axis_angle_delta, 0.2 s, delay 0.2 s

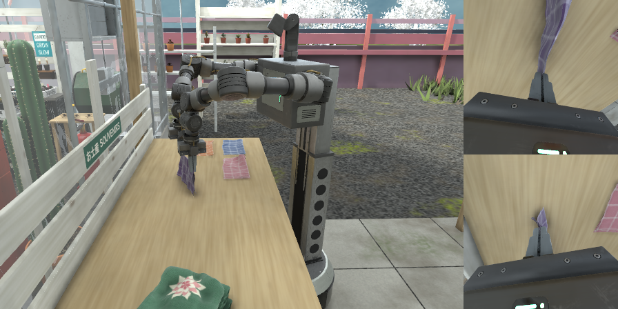R 550 -113 926, 0 0 -100, -100 1 0, 2. L 551 107 926, 0 0 -100, -100 0 0, 2. Base. Camera 854 1376 1486, -33 -87 -36, -94 35 0

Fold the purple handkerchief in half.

right position: 0.0 0.0 0.0; gripper: 0.1
left position: 0.0 -0.1 0.0; gripper: 0.1
base: 0.0 0.0 0.0
